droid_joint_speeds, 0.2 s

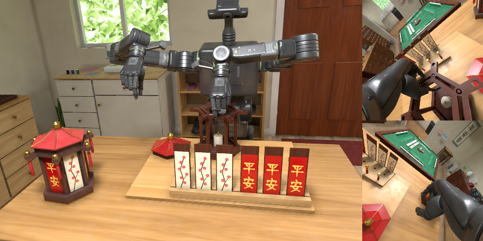R joints 123 66 -95 108 -100 76 -137, 510 -314 289, 6 0 -100, 100 1 6, 19, tips 15 23 124, 15 71 126, 7 43 74, -10 40 66, -22 39 60. L joints 114 16 -96 104 71 -85 90, 479 -24 202, -1 1 -100, -100 0 1, 16, tips 15 -25 124, 16 -67 125, 6 -45 63, -10 -43 56, -22 -41 51. Torso joints 240. Base. Camera 1505 74 589, -91 -21 -37, -20 98 -6

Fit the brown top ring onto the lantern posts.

[0.00, 0.00, 0.00, 0.00, 0.00, 0.00, 0.00, 0.81, 0.000, 0.000, 0.000, 0.000, 0.000, 0.000, 0.000, 0.000, 0.000, 0.000, 0.000, 0.000, 0.000, 0.000, 0.000, 0.01, 0.02, 0.01, 0.00, 0.01, 0.00, -0.02, 0.81, -0.002, 0.012, 0.001, -0.001, -0.009, 0.001, 0.000, 0.000, 0.000, 0.000, 0.000, 0.000, 0.000, 0.000, 0.000, 0.000, 0.000, 0.000, 0.00]
